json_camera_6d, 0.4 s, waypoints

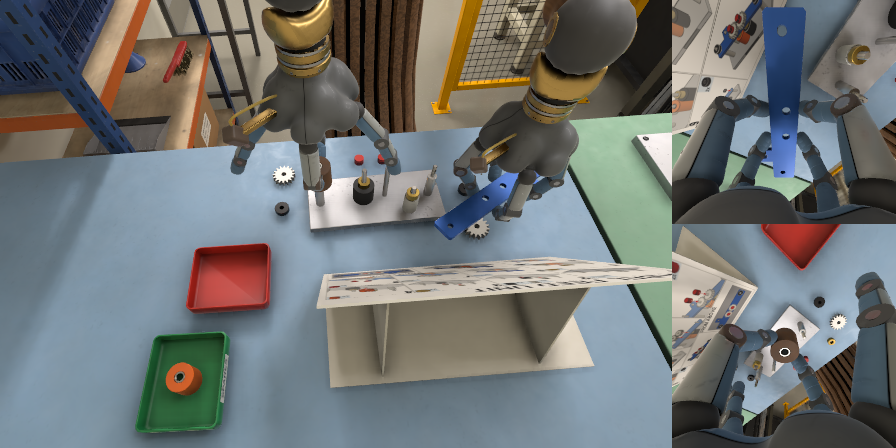R -28 -88 566, 4 52 85, 3 -85 52, 35, tips 0 -27 179, 125 0 173, 0 28 179, -116 0 177. L 280 -56 636, 3 53 85, -99 -12 11, 55, tips 0 38 179, 37 -1 178, 1 -37 179, -37 1 178. Base. Camera 630, -3 -52 -85
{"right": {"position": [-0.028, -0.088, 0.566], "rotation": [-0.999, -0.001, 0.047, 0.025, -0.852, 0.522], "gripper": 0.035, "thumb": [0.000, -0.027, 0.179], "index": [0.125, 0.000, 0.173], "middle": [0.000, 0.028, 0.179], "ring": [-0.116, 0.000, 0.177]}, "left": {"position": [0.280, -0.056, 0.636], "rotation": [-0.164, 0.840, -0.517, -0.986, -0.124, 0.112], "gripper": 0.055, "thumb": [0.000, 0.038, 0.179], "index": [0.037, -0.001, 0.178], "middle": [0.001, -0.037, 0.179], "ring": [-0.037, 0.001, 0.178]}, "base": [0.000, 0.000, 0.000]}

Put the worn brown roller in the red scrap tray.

{"right": {"position": [-0.131, -0.017, 0.560], "rotation": [-0.938, -0.279, 0.207, 0.346, -0.805, 0.482], "gripper": 0.021, "thumb": [0.000, -0.017, 0.174], "index": [0.120, 0.000, 0.175], "middle": [0.000, 0.013, 0.171], "ring": [-0.116, 0.000, 0.178]}, "left": {"position": [0.280, -0.057, 0.635], "rotation": [-0.164, 0.840, -0.517, -0.986, -0.123, 0.111], "gripper": 0.040, "thumb": [0.001, 0.028, 0.175], "index": [0.024, 0.008, 0.173], "middle": [-0.007, -0.024, 0.174], "ring": [-0.026, -0.007, 0.174]}, "base": [0.000, 0.000, 0.000]}
